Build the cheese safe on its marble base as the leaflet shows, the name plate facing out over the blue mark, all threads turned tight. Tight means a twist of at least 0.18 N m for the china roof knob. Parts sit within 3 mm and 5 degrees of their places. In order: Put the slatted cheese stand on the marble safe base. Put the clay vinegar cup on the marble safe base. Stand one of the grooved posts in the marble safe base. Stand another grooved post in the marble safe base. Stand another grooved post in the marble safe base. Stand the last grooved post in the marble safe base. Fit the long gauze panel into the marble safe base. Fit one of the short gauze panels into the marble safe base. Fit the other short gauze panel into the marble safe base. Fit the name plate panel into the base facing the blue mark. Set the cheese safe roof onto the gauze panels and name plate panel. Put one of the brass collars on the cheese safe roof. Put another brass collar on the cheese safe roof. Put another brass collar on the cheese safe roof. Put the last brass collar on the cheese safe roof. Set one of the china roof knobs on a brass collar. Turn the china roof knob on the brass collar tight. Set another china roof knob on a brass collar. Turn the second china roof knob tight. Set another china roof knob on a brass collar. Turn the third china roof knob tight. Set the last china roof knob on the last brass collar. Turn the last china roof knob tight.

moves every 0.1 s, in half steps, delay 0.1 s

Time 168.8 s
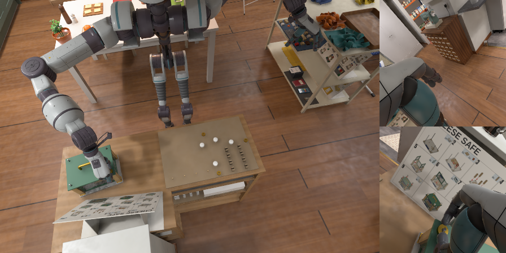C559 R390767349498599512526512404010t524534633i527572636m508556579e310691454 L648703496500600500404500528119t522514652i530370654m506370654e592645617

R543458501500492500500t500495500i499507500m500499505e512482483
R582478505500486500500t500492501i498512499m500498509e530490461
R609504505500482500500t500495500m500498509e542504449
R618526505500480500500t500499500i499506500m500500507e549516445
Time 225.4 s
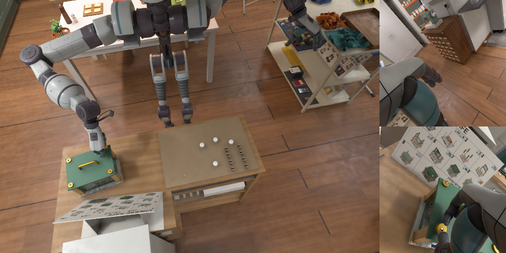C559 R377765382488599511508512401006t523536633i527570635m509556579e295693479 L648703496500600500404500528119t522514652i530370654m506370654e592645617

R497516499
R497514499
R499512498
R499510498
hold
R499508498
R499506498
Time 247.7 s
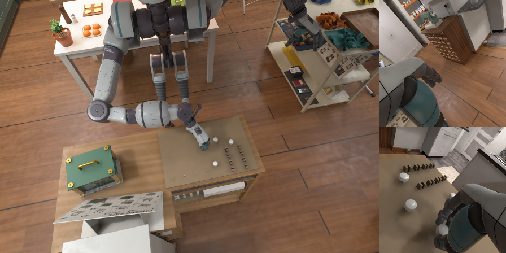C559 R509791399501600499559499419018t522536653i534575655m509575655e376734421 L648703496500600500404500528119t522514652i530370654m506370654e592645617

R397456457500458500500e382420513
R387460455502454499500e381418520
R385462451502454499500e388416525
R387464450502454499500
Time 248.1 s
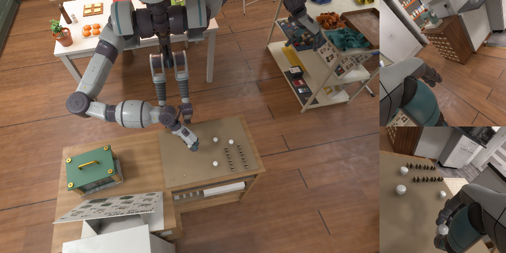C559 R490782392500600498580499440018t522537653i533575655m509575655e354718423 L647703496500600500404500528119t522514652i530370654m506370654e592645617

R390460451502454499500
R391462453503454501500
R392464452503454501500
R392462452503456501500
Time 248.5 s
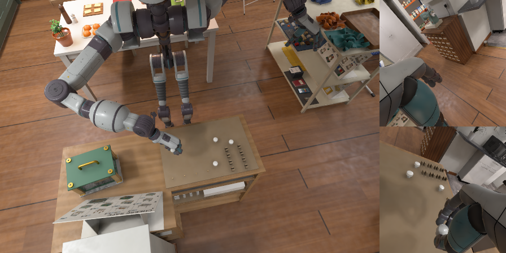C559 R466775382501600498595499470018t522537653i533575655m509575655e335704430 L648703496500600500404500528119t522514652i530370654m506370654e592646617

R391464453503454501500
R388462452503454501500e476488518
R387464450501452502500e486486511
R387462450501452502500e495486503
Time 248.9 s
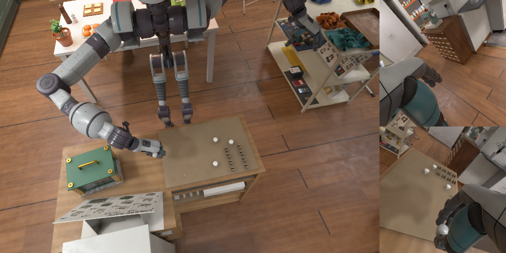C559 R443767372501600498600499503018t522537653i533575655m509575655e327700436 L647703496500600500404500528119t522514652i530370654m506370654e592646617

R388464452503452501500e502488495
R388464452502454504500e510486489
R387462450502454504500e518482482
R387460450502452504500e524478477
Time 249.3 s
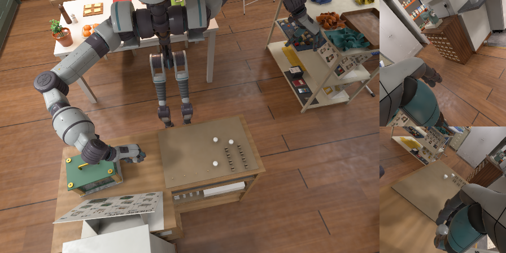C559 R419759362502600498593499537018t522537653i533575655m509575655e326698436 L647703496500600500404500528119t522514652i530370654m506370654e592645617

R394472456502454504500e527482474
R404478458502458504500e530482474
R427496469502470504500
R456512479500482504500
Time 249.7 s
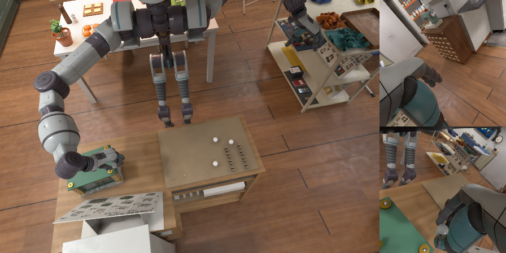C559 R397753353503600499576499565018t522537653i533575655m509575655e331694432 L648703496500600500404500528119t522514652i530370654m506370654e592645616

R480518490500490504500
hold
R500500500
hold
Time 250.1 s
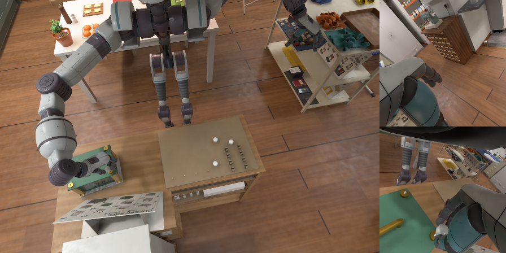C559 R391755350502600499570499571018t522537653i533575655m509575655e334695430 L647703496500600500404500528119t522514652i530370654m506370654e592645617

hold
R500506500
R500512500
R500516500
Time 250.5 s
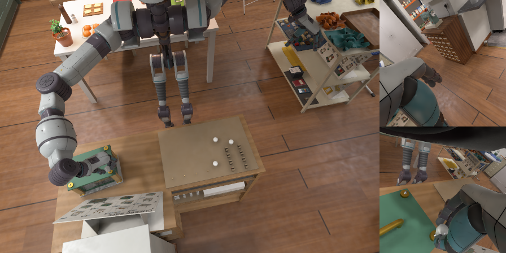C559 R391755350501600499570500571018t522537653i533575655m509575655e334695430 L648703496500600500404500528119t522514652i530370654m506370654e592645617

R500516500502500499500
R500512500
hold
hold
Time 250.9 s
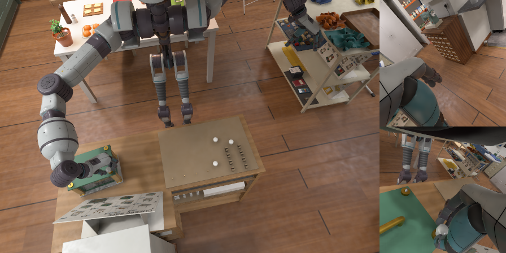C559 R391758350501600500570499571018t522537653i533575655m509575655e334696429 L648703496500600500404500528119t522514652i530370654m506370654e592645617

R498500501498524501500
R498502501498550501500e455498535
R498502501498574501500
R497500499497592499500
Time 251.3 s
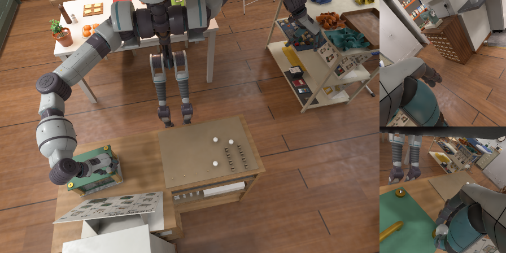C559 R391758350500600500581500558018t522537653i533575655m509575655e330696433 L648703495500600500404500528119t522514652i530370654m506370654e592645616

R498500501499602498500e417492580
R496500502498602496500
R498500501498594496500
R498500501496584497500e448480563
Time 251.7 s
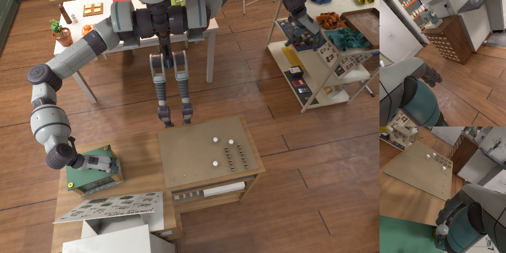C559 R391758350499600500600501492018t522537653i533575655m509576655e315695447 L648703496500600500404500528119t522514652i530370654m506370654e592645617

R498500501497576499500
R498498501499570498500
R499498503499566498500
R499500503497566499500
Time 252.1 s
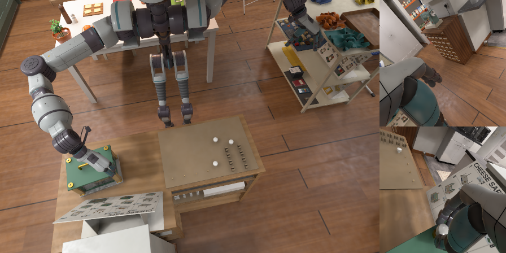C559 R391758350499600500579501439018t521537653i533575655m509576655e307691457 L648703496500600500404500528119t522514652i530370654m506370654e592645617

R499500503497566499500
R499498503498566501500t500513497i499492498
R499498503498568501500
R501500502500572500500
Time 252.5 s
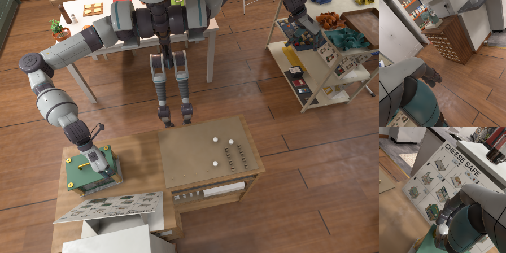C559 R391758350500600500542500409018t521537653i534576655m509576655e305690460 L648703496500600500404500528119t522514652i530370654m506370654e592645617

R501500502500576500500
R501500502501584502500e532508456
R501500502501594502500
R501500502502600504500
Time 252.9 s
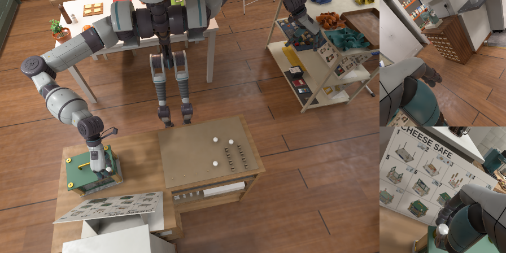C559 R391758350501600500487501401018t521537653i534575655m509576655e308692456 L647703496500600500404500528119t522514652i530370654m506370654e592645616

R501500502502604504500e569516422
R501500502502604504500t502513496m499491496
R503500501502604504500e582518422
R503500501504604503500e583490424
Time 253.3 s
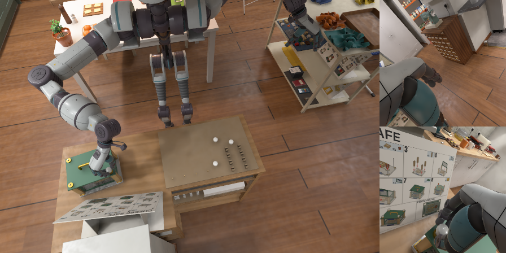C559 R391758350502600500423502436018t521537653i534575655m509576655e321696441 L648703495500600500404500528119t522514652i530370654m506370654e592645616

R503500501504604503500e582452427
R503500501504604503500e581430432
R502500499504604503500e575426444
R502498499504584503500e563440456
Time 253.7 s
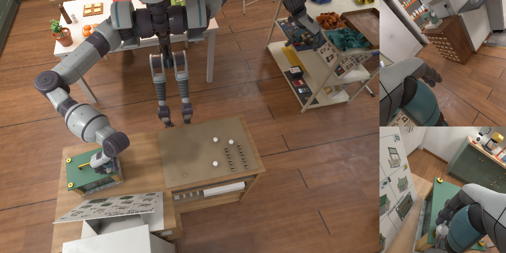C559 R391759350502600499400502506018t522537653i534575655m509575654e336688427 L647703496500600500404500528119t522514652i530370654m506370654e592645616

R502498499503544501500m500493498
R502498499502514499500
R502498499502502499500
R502498499
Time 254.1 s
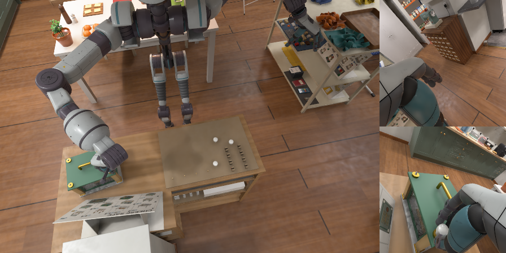C559 R391759350501600500410501544018t521537653i534575655m509576655e344681422 L648703495500600500404500528119t522514652i530370654m506370654e592645616

Rt501508498i499496498m500496498e502490499
Rt500501500i500499500m500499500
R500498500500494500500t500499500i500501500m500501500e497482504
R500498500500486500500e495484504
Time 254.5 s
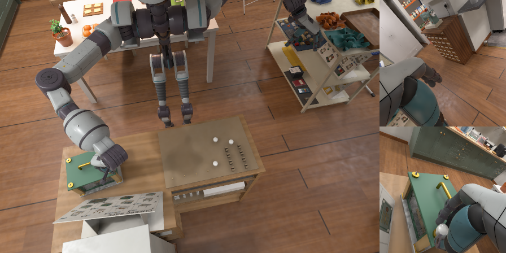C559 R391759350501600500410501544019t521536653i534576655m509576655e344680422 L647703496500600500404500528119t522514652i530370654m506370654e592645616

R500500500500464500500t500499500i500501500m500501500
R500502500500430500500t500499500e461480525
R498500501499404498500t500495500i500504500m500505500
R499498503499396498500t500494500i499509499m500509499e432472548
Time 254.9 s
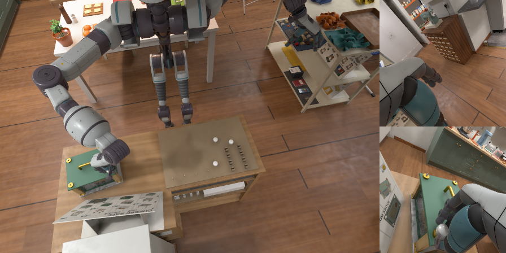C559 R391758350501600501401501516022t521535653i534578655m509578655e341676424 L648703496500600500404500528119t522514652i530370654m506370654e592645617

R499498503497394499500t500496500i499508499
R499500503497394499500t500499500i500504500m500503500e419484568
R499502503497396499500t500501500
R498498501497396499500i500499500e420498579
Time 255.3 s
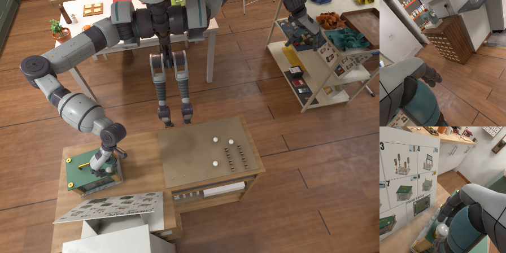C559 R391758350500600502418501442035t521530653i533586655m509586654e326672435 L648703496500600500404500528119t522514652i530370654m506370654e592645617

R496502502499398498500
R498500501498402496500e436504573
R498500501498408496500
R497498499498420496500
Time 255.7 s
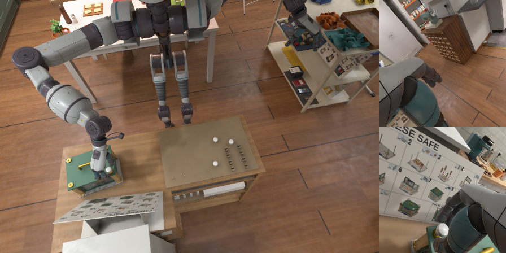C559 R391758350498600501480501402033t521531653i534585655m509585655e312672450 L647703496500600500404500528119t522514652i530370654m506370654e592645617

R496498497500432496500e475500535
R497500499500436496500
R497500499500440496500
R497502499501446497500
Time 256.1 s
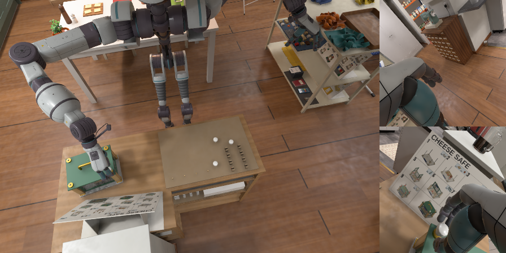C559 R391758351498600500534500406033t521531653i533585655m509585655e307672457 L648703496500600500404500528119t522514652i530370654m506370654e592645617

R498500496501448497500e503500496
R498500496501446497500e504514494
R501498497501444497500e503546492
R500504500504442498500e506564488
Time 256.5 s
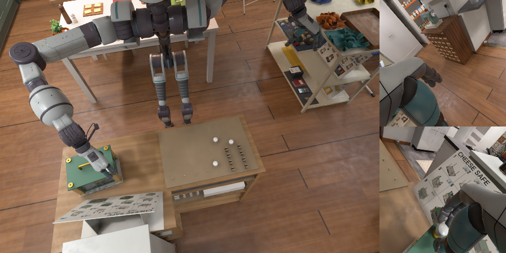C559 R390758350499600498569500427033t521531653i533585655m509585655e307673457 L648703496500600500404500528119t522514652i530370654m506370654e592645617

R498504501504440498500
R497500499502434499500
R500500500503424501500
R502502499503416501500
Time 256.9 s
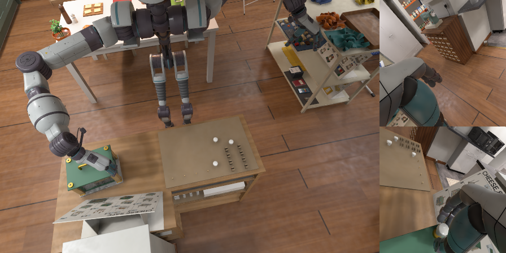C559 R390758350499600498594500465033t521531653i533585655m509585655e310683453 L647703496500600500404500528119t522514652i530370654m506370654e592645617

R504502498504406500500e567518428
R502502499504400500500
R503498496503396501500e589504417
R502500499504402503500
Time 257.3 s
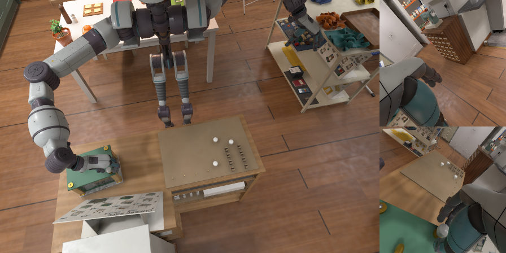C559 R390758350501600497595500531033t521531653i533585655m509585655e322688439 L647703496500600500404500528119t522514652i530370654m506370654e592645617

R504496498504438503500
R503498501504476503500
hold
hold
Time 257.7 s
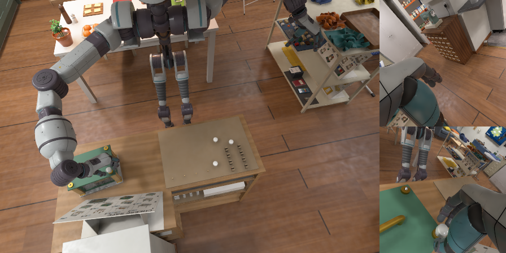C559 R391758350502600498570500571033t521531653i533585655m509585655e333688429 L648704495500600500404500528119t522514652i530370654m506370654e592645616

hold
hold
Rt500503500i500497500m500496500
R499500498501502502500t500505500i500495500m500495500
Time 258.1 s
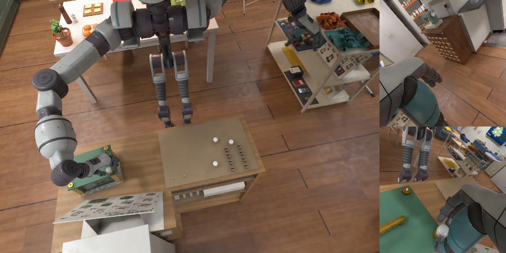C559 R390758350501600499570500571033t521531653i533585655m509585655e334688429 L647703496500600500404500528119t522514652i530370654m506370654e592645617

Rt500505500m500494500
R500500500500504500500t500504500i500495500m500494500
R500500500500506500500t500504500i500495500m500494500
R500500500500510500500t500499500i500495500m500498500
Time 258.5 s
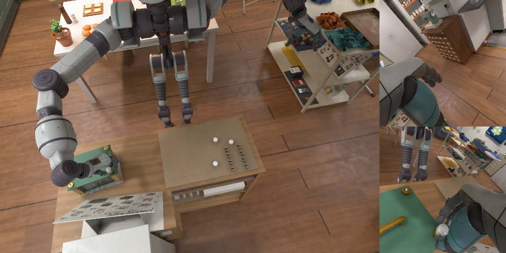C559 R391758350500600499571500570023t522536653i533579655m509579655e334688429 L648703496500600500404500528119t522514652i530370654m506370654e592645617

R500500500500524500500t500499500i500498500m500500499e480496514
R498502501500542500500t500506498i500498499m500496498
R497502499499568498500t501512497i499497499m500494498e441496548
R498500501499592498500t501516496i499494498m500491497
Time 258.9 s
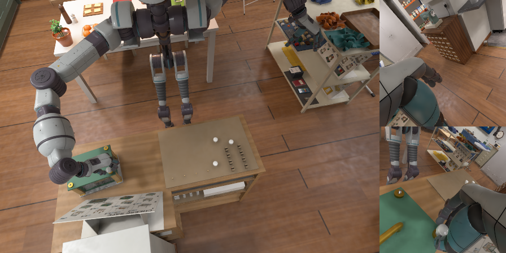C559 R391758350499600500583501556021t521536653i534576655m509578655e330688432 L648703496500600500404500528119t522514652i530370654m506370654e592645616

R498500501499602498500t501514497e418490582
R498500501498602496500
R498500501496592497500
R500500500496580497500e453478558
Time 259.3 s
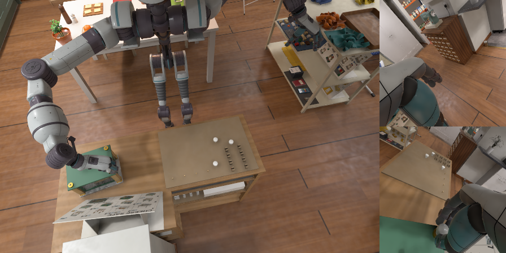C559 R390758350499600500599501490018t521538653i534576654m509577655e315686446 L647703496500600500404500528119t522514652i530370654m506370654e592645617

R500500500496572497500
R500500500499566498500
R500500500499562498500
R500500500497558499500e488478517
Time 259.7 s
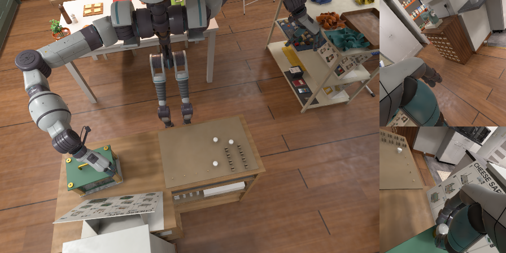C559 R391758350499600501580501440018t521538653i534576654m509577655e307681456 L648703496500600500404500528119t522514652i530370654m506370654e592645617

R498500501498558501500e491488513
R498500501498560501500
R500500500500560500500
R500500500500562500500
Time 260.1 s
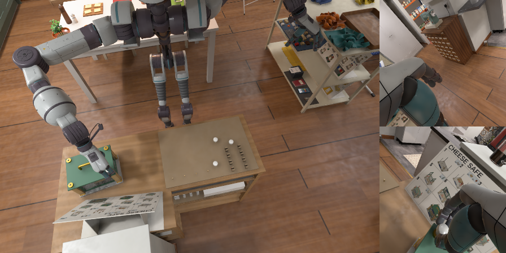C559 R391758350500600501547501412018t521538653i534576654m509577655e306679459 L648703496500600500404500528119t522514652i530370654m506370654e592645617

R500500500498568501500
R500500500498574501500e518502473
R500500500501584502500
R500500500501594502500e548500439
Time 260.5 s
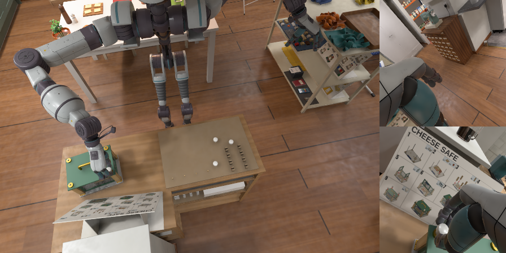C559 R391758350501600500499500400018t521538653i534576655m510577655e308680455 L648703496500600500404500528119t522514652i530370654m506370654e592645617

R500500500501600502500
R500502500502602504500e573502420
R500502500502604504500
R500500500502604504500e581510425
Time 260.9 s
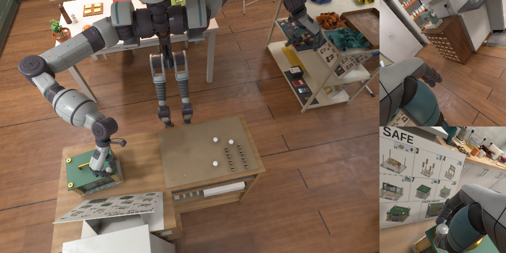C559 R391758350502600500434501425018t522538653i534576654m510577655e319681442 L648703496500600500404500528119t522514652i530370654m506370654e592645616

R500500500504604503500
R500502500505602502500e582494436
R500502500505602502500e586456439
R500500500504602503500e587432445
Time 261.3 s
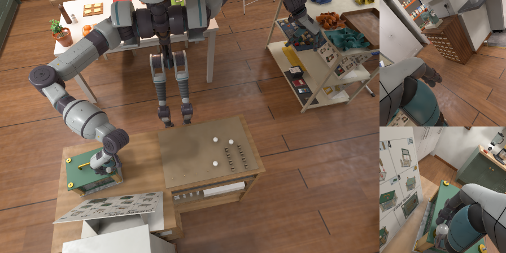C559 R391759350502600500400502492018t521537653i534576654m509577655e334682428 L648703496500600500404500528119t522514652i530370654m506370654e592645616

R500500500503578501500e561444466
R500498500503536501500
Rt503513496
hold
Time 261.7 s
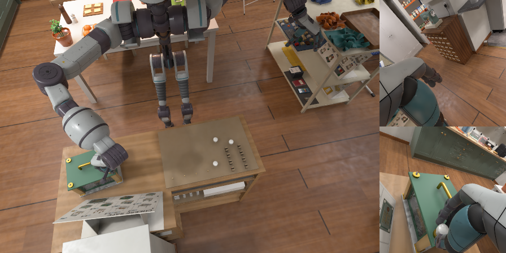C559 R391759350501600500410501543018t521538653i534576654m509577655e346672421 L648704495500600500404500528119t522514652i530370654m506370654e592645616

hold
Rt501506499i499498500m500497499e504492498
Rt499500500i500501500m500501500
R500498500500492500500e504476500
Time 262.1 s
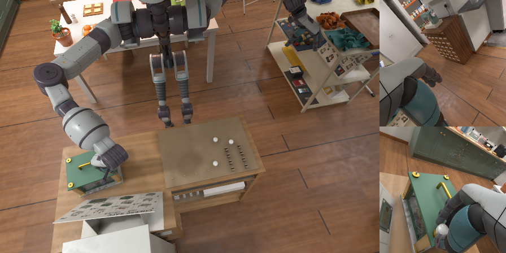C559 R391759350501600500410501543018t522537653i534576654m509577655e347671421 L648703496500600500404500528119t522514652i530370654m506370654e592645617

R500500500500482500500t499500500m500501500e500470504
R500500500500458500500t500499500i500501500m500501500
R498502501500424500500t500498500i500502500m500502500e465474524
R499500503500402500500t500495500i500506500m500506500e438482541
